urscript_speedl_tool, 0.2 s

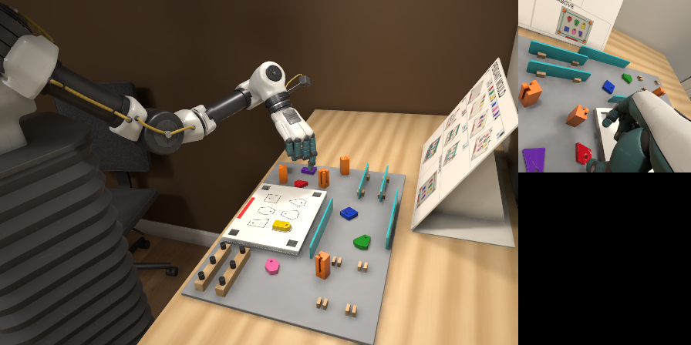R 61 475 883, 0 100 0, 53 0 -85, 31, tips 15 16 124, 15 79 126, 6 43 74, -10 40 66, -21 39 59. Base. Camera 559, -5 49 87, 99 10 0

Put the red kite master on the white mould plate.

speedl(in_tool([-0.021, -0.021, 0.104, 0.01, -0.01, 0.17]), a=5)
rq_move(194)
set_thumb([0.000, 0.027, 0.000])
set_index([0.003, -0.026, -0.002])
set_middle([0.000, 0.000, 0.000])
set_ring([0.000, 0.000, 0.000])
set_little([0.000, 0.000, 0.000])
set_base([0.000, 0.000, 0.00])
